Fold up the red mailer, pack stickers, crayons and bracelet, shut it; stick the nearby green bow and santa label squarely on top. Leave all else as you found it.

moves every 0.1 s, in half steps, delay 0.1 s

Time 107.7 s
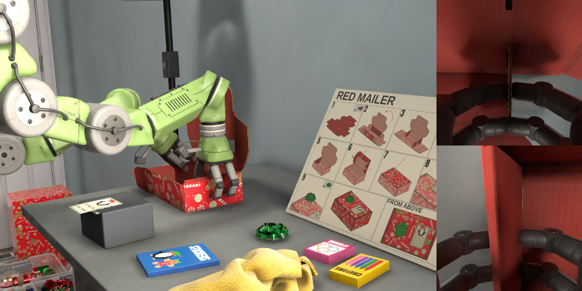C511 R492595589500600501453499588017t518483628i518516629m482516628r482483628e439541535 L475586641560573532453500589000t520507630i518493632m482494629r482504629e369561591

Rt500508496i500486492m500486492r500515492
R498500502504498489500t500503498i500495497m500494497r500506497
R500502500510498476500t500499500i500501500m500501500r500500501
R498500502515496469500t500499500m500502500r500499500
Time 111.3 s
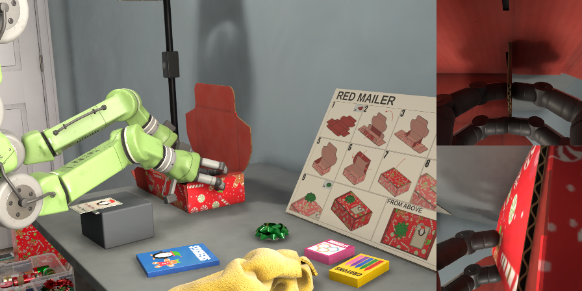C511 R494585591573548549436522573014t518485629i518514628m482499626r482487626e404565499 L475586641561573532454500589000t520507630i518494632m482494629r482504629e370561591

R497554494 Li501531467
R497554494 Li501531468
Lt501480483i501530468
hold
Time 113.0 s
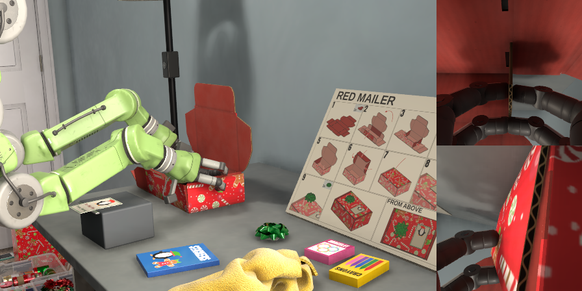C511 R495586591572549549435523573009t518484629i518509627m482499625r482487625e404565500 L475586641561573532453500589000t517507631i518494632m482494629r482504629e370561591

R502566498
R502568498
R502570498
hold
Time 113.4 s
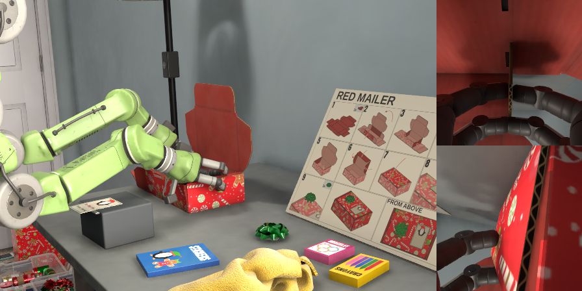C511 R495586591572549549435523573009t518484629i518508627m482499625r482487625e404565500 L475586641561573532453500589000t517507631i518494632m482494629r482504629e370561591

R505506503500500500500 L507506503500500500500
hold
R507506505t500513494i500491495m500490495r500512497 L505506503
Rt500513494i500489495m500488495
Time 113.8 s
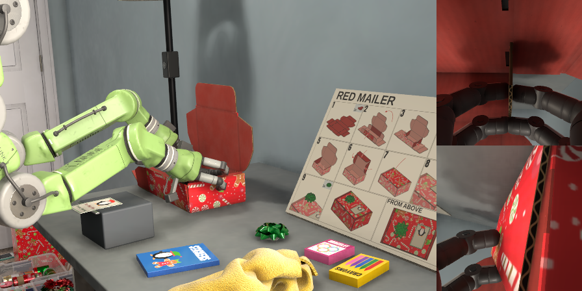C511 R495586591572550548435523572008t518485630i518509627m482499626r482487626e404565500 L475586642561572532453500588000t517507631i518494632m482494629r482504629e369561591

R498508500502500500500
Rt500506497i500494497m500494497r500506498 L500506498499500504500t502483485i499527473m500526479r500475480
R502508502t500500499i500500499m500500499r500500499 Lt502485487i499525477m500524483r500477483
R502506502500498502500t500499499i500501499m500501499r500499499 L502508498499498504500t501486488i499523479m500522485r500479485
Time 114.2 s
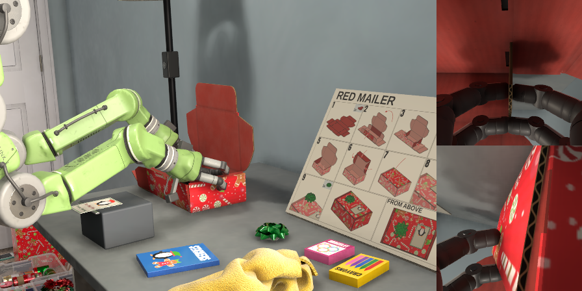C511 R495585591572549549435523573008t519486631i518509628m482499627r482488627e404565500 L475586642561573532453500588000t519507631i518494632m482495629r482504629e370561591

R504504499t500498499i500502499m500502499r500498499 Lt499487490i499522481m500520487r500481487
Rt500497500i500502500m500502500r500498500 L500510500499498504500t499488491i499521482
R506502499500498500500t500497500i500502500m500502500r500497501 Li499520483m500519488r500482488
Rt500496500i500503500m500503500r500495501 L502512500499498504500i499519484m500518489r500483489
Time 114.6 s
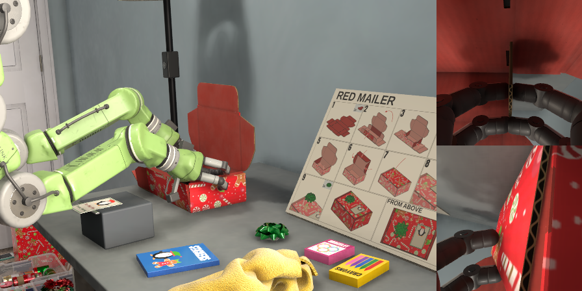C511 R496586592571550550434522572014t519483630i518513628m482502627r482486626e404564500 L476586642559574533452500588000t519508630i518494632m482494630r482504629e371561592

R506500497t500498500r500495501 L502512500499498504500t500489492i499519484
R504500497502498502500i500501499r500495501 Li499519485r500484490
Li499519485m500517489
R500500500500500500500r500501500 L500514498498500502500i499518486
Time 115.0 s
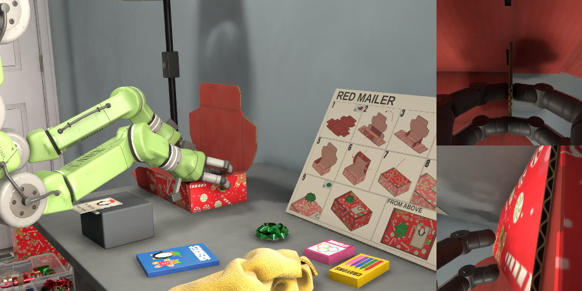C511 R496585591571550551434522571021t519480630i518516628m482504626r482482627e404564500 L476586642558574533451500587000t519507630i518494632m482495630r482504629e372560592

R500500500i500498499r500504500 Li499518486
Rr500505500
Ri500497499r500505500
Rt500507500i500503502m500500504r500496503
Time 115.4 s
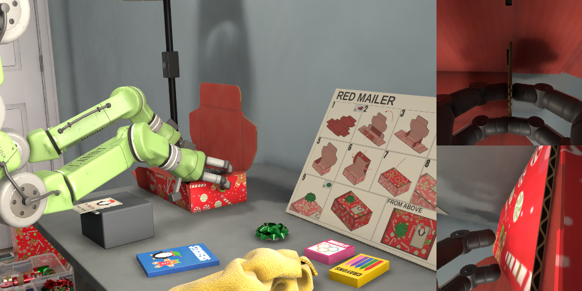C511 R497585591571550550434522572021t519480630i518517628m482504627r482484627e405564501 L476586642558574533451500587000t519507630i518494632m482495630r482504629e372560592

R502500500r500495503
R502498502500498500500t500507500i500503502
R502496502t500505500
R502496502t500500499i500498500m500499499r500501500
